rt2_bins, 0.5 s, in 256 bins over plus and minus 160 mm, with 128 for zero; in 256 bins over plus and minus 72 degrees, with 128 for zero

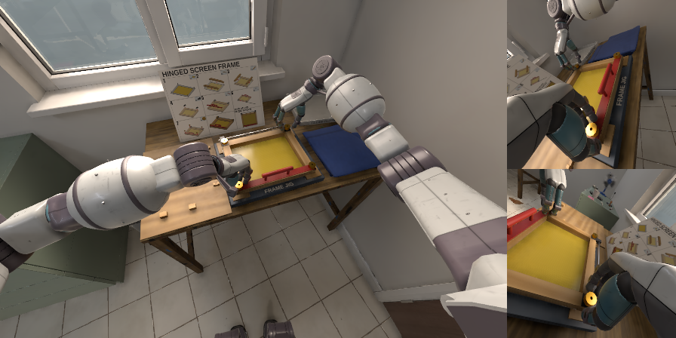R 818 -252 80, 0 -1 -100, 5 100 -1, 35, tips 21 30 153, 34 86 155, 9 85 154. L 537 -4 78, -1 0 -100, -78 62 1, 35, tips 21 -30 153, 34 -85 155, 9 -85 154. Base. Head -8 54. Camera 185 -10 641, 59 -8 -80, -13 -99 0

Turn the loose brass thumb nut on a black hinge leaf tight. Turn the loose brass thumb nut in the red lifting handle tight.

0 129 128 128 129 128 211 214 128 133 128 128 124 128 128 124 128 127 127 128 128 128 206 211 128 123 128 128 133 128 128 133 128 128 128 128 128 128
